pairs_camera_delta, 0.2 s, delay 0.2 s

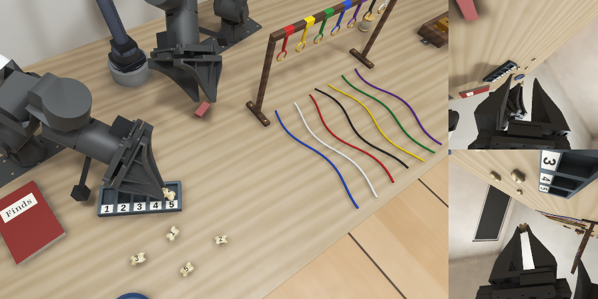R -114 72 533, 86 44 27, -2 -50 87, 15. L -38 -104 606, 5 97 22, 75 11 -65, 43. Camera 599, 4 -52 -86

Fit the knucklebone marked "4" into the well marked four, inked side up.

R: position x=-7 y=-6 z=+5 rotation rx=+13.3 ry=+11.2 rz=+22.7 grip=-4 | L: position x=+3 y=-64 z=+26 rotation rx=+16.3 ry=-17.7 rz=-2.6 grip=+6
